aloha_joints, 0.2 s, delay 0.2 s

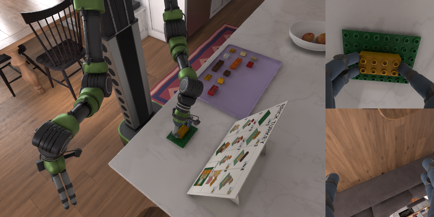R joints 55 29 89 -32 -115 -54, 386 -744 184, 27 -40 -88, 94 -6 32, 126, tips 0 -75 146, 12 74 147, -12 74 147. L joints -43 34 56 30 -63 126, 514 -242 34, 1 2 -100, 1 -100 -2, 57, tips 0 36 145, 12 -38 146, -12 -38 146. Torso joints 764. Base. Camera 827 -682 872, -43 45 -78, 78 63 -7
[-0.743, 0.590, 0.971, 0.531, -1.104, 2.192, 0.45, 0.000, 0.036, 0.145, 0.012, -0.038, 0.146, -0.012, -0.038, 0.146, 0.954, 0.503, 1.545, -0.553, -2.001, -0.938, 1.00, 0.000, -0.075, 0.146, 0.012, 0.074, 0.147, -0.012, 0.074, 0.147, 0.764, 0.000, 0.000, 0.000]

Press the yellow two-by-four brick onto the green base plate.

[-0.742, 0.610, 0.886, 0.548, -1.054, 2.156, 0.34, 0.000, 0.007, 0.135, 0.012, -0.012, 0.141, -0.012, -0.012, 0.141, 0.950, 0.510, 1.529, -0.553, -1.997, -0.932, 1.00, 0.000, -0.075, 0.146, 0.012, 0.074, 0.147, -0.012, 0.074, 0.147, 0.763, 0.000, 0.000, 0.000]
